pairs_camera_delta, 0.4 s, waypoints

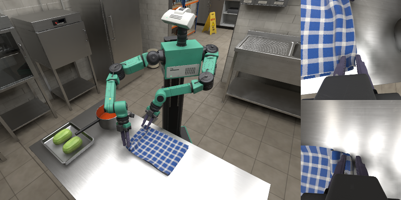R -139 259 991, 9 96 25, -78 -9 62, 22. L -35 171 1100, -42 83 37, -81 -53 27, 22. Camera 831, -4 -79 -61

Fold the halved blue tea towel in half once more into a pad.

R: position x=+0 y=+1 z=+0 rotation rx=+0.0 ry=-0.1 rz=+0.1 | L: position x=+0 y=+1 z=-1 rotation rx=+0.0 ry=-0.1 rz=+0.1
